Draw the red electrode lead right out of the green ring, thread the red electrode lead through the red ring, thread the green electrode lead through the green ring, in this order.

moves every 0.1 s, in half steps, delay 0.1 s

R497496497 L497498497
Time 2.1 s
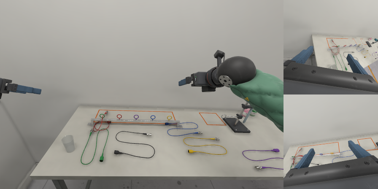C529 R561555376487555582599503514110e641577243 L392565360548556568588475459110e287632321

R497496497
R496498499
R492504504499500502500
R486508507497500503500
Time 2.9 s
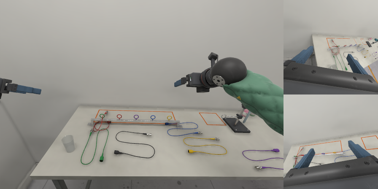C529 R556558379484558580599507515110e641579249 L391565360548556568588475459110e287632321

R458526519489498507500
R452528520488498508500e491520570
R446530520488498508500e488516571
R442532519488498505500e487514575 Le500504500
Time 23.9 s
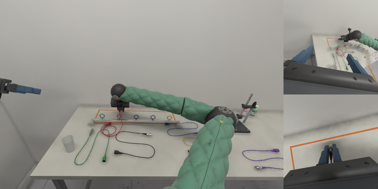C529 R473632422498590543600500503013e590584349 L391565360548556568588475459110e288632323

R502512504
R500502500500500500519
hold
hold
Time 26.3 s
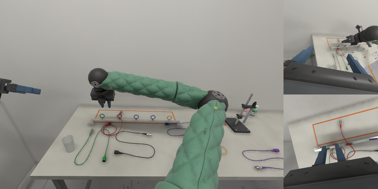C529 R454605392499594534600500502028e579567355 L391565360548556568588475459110e288632322

R450510414490500499500
R452522418490500499500
R460544430492500501500
R469566443494500500500e466534521
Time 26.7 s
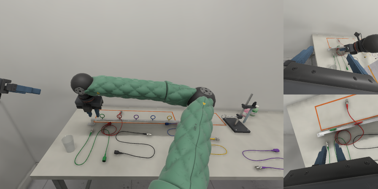C529 R442610373500596527600500501028e567568362 L391565360548555568588475459110e288632322

R481576460e479540516
R488572474e484546513
R494552485e491538508
R496530492e496524505
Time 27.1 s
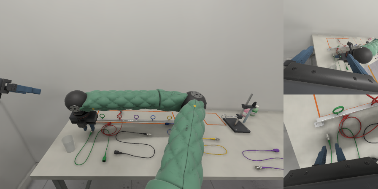C529 R438625367500597526600500501028e564574365 L391565360548556568588475459110e288632322

R500514494e496512502
R501504496
hold
hold
R499508504497500500500
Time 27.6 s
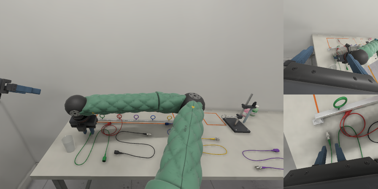C529 R438628366500597526600500501028e563577365 L391565360548555568588475459110e288632322

R496518507
R496524507497500500500
R498524509
R500522506
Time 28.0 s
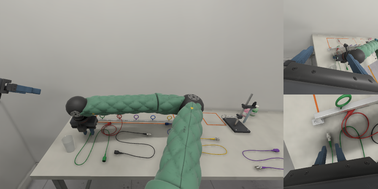C529 R437632368500597524600500501028e562579366 L391565360548556568588475459110e288632322

R502516501
R501508498
hold
R500500497500500500472
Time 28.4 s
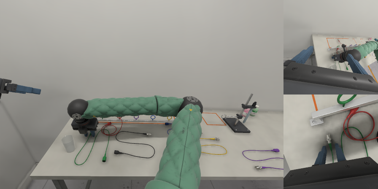C529 R437636369500597523600500501028e562582366 L391565360548556568588475459110e288632322

hold
hold
hold
hold
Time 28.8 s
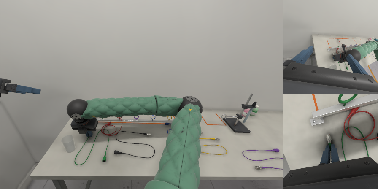C529 R437636369500597523600500501005e562582366 L391565360548555568588475459110e288632322

hold
hold
R504486501
R510468503
R516444509
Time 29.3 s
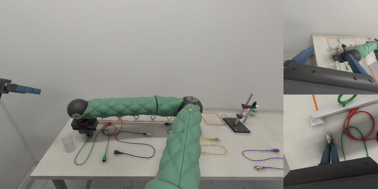C529 R437634369500597523600500501005e563580366 L391565360548556568588475459110e288632322

R524428515
R541436529497498500500
R554458538494496500500e553488471
R547480531e541496477
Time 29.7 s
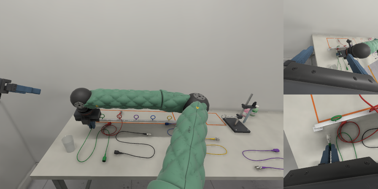C529 R443622373500597523600500502005e568575363 L391565360548555568588475459110e288632322

R530494520
R515500510
R506500502
hold
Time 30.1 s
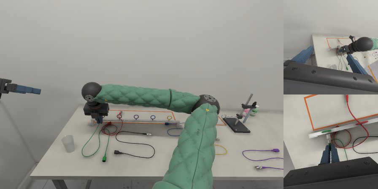C529 R450620379499598521600500503005e575575359 L391565360548556568588475459110e288632322

hold
hold
hold
R499498504500496500500
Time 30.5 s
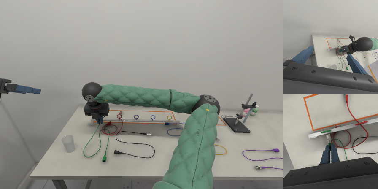C529 R450620379499598521600500503005e575575359 L391565360548556568588475459110e288632322

R499498510503492500500
R500498518
R501498524
R499498526
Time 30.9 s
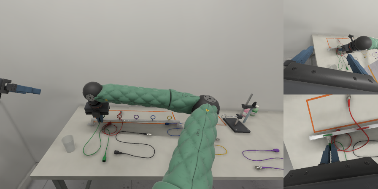C529 R449620382499598522600500507005e575575359 L391565360548555568588475459110e288632322

R499498526
R500502521
R500504513
R500502506
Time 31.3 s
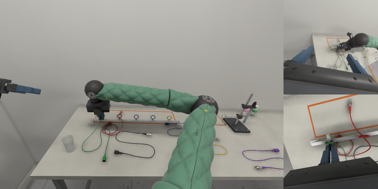C529 R449622388499598522600500507005e574576359 L391565360548556568588475459110e288632322

R502498501500500500535
hold
hold
hold
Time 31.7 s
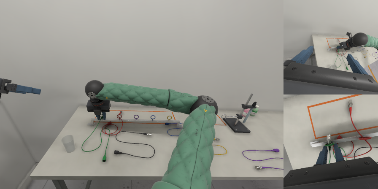C529 R449622388499598522600500507033e574576359 L391565360548555568588475459110e288632322

hold
hold
R501494498
R503484497
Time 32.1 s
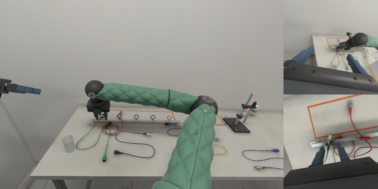C529 R449622388499598522600500507040e574576359 L391565360548556568588475459110e288632322

R502474501
R500472521504502501500
R499474541507504501500
R501484543507504501500
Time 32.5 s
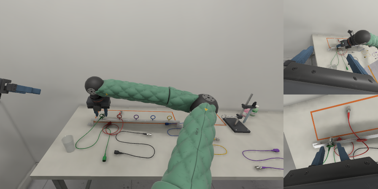C529 R449617391499597524600500506040e574574359 L391565360548555568588475459110e288632322

R501492533507502501500e492496504
R503496515
hold
hold
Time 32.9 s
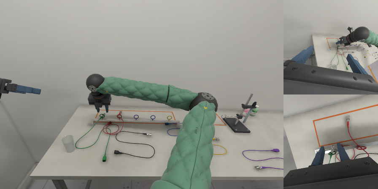C529 R449616398499596527600500504040e573572360 L391565360548556568588475459110e288632322

hold
hold
R503498497497504500500
R503500497494510500500
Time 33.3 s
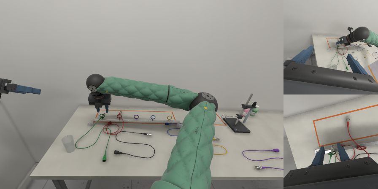C529 R449616397499596527600500504040e573573360 L391565360548556568588475459110e288632322

R504504495492514501500
R505506497489518501500
R505504497486520501500
R507506495486520501500
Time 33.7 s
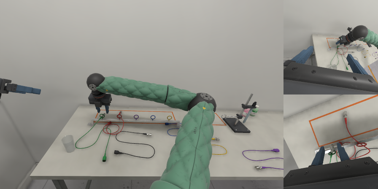C529 R450617397501598518599501490040e571574361 L391565360548556568588475459110e288632322

R505510494489518501500
R504512495490516499500
R504518498493510499500
R503520497497504500500
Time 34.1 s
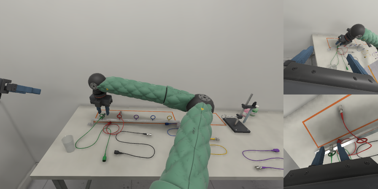C529 R450620397503599511598499479040e571575361 L391565360548556568588475459110e288632322

R503512497
hold
hold
R501498498500500500460
R501498498
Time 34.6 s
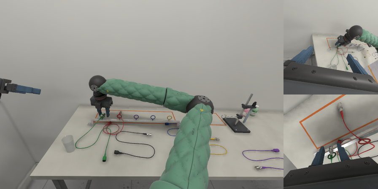C529 R450622397503599510598499478040e571577361 L391565360548555568588475459110e288632322

hold
hold
hold
hold
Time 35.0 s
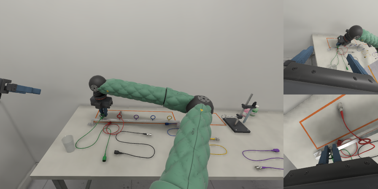C529 R450622397503599510598499478013e571577361 L391565360548556568588475459110e288632322

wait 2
R499496507502496501500
R496496517502490501500
R494496526500486500500
R493498536503484500500
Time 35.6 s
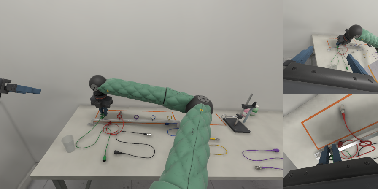C529 R450622399502599511598500482013e570577362 L391565360548555568588475459110e288632322

R494506550507482501500
R497514563510482501500
R499522567513482500500e485514508
R500528560513486500500e486512507
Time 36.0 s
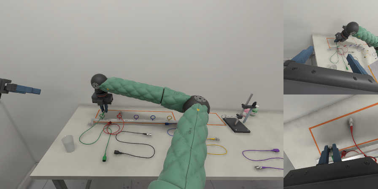C529 R448625412501599515600500497013e567579364 L391565360548556568588475459110e288631322

R500530544508490499500
R500534531506494500500
R502528520
R501524511
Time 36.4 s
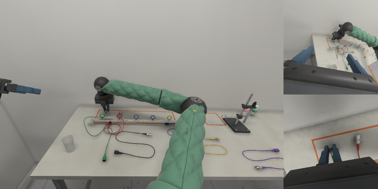C529 R448631421500598520600499503013e566581364 L391565360548555568588475459110e288632323

R502512504
R503504500500500500519
R501498498
hold
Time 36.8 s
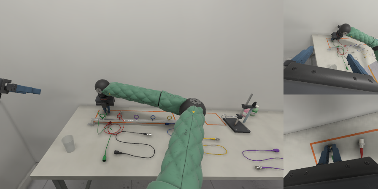C529 R448635422500598521600499504021e565583364 L391565360548555568588475459110e288632323

hold
hold
hold
hold
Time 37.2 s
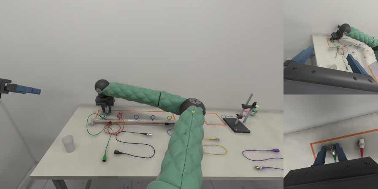C529 R448635422500598521600499504032e565583365 L391565360548556568588475459110e288632322

hold
hold
R503484497
R502468494
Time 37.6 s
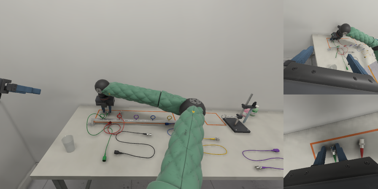C529 R448635422500598521600499504032e565583365 L391565360548556568588475459110e288632323

R503444490
R503424487
R503408481502500501500
R501404474502500501540
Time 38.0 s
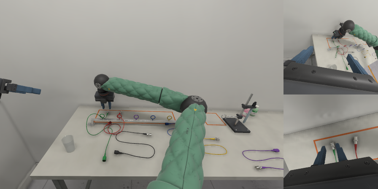C529 R448624421500598521600499504032e566578364 L391565360548556568588475459110e288632323

R502408463504500501540
R504414449507500501540e508456491
R506424437510500501535
R505428429512500502500
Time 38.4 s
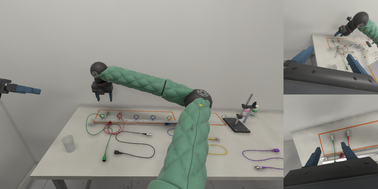C529 R448603411499597525600500503084e569566361 L391565360548556568588475459110e288631322

R505440429510500501500
R504446436508500499500
R503462453507500501500
R504476470504500501500
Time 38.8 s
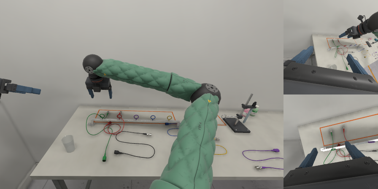C529 R449591398499595532600500504090e571560358 L391565360548555568588475459110e288632322

R504488485
R502494494
hold
hold
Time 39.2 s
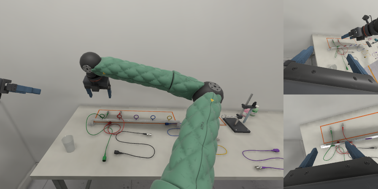C529 R449588394498594534600500504090e572559358 L391565360548556568588475459110e288632322

hold
hold
hold
hold
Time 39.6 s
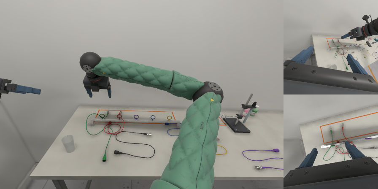C529 R449588394498594534600500504090e572559358 L391565360548556568588475459110e288632322

hold
hold
hold
hold
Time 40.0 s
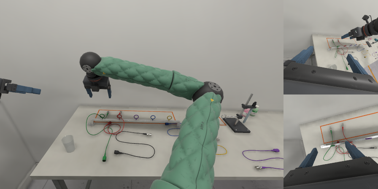C529 R449588394498594534600500503090e572559358 L391565360548556568588475459110e288632322

done
